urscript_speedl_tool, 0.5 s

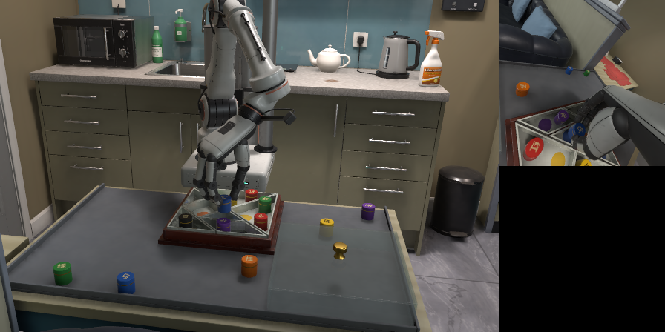R -51 480 1055, 0 100 0, -87 0 -49, 26, tips 21 42 177, 33 89 178, 9 90 178, -14 61 79, -31 59 72. Base. Camera 1363, 1 36 93, 100 -2 0

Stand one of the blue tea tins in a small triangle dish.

speedl(in_tool([0.002, -0.001, 0.061, 0.00, 0.00, 0.00]), a=5)
rq_move(235)
set_thumb([0.000, 0.000, 0.000])
set_index([0.000, 0.000, 0.000])
set_middle([0.000, 0.000, 0.000])
set_ring([0.000, 0.000, 0.000])
set_little([0.000, 0.000, 0.000])
set_base([0.000, 0.000, 0.000])
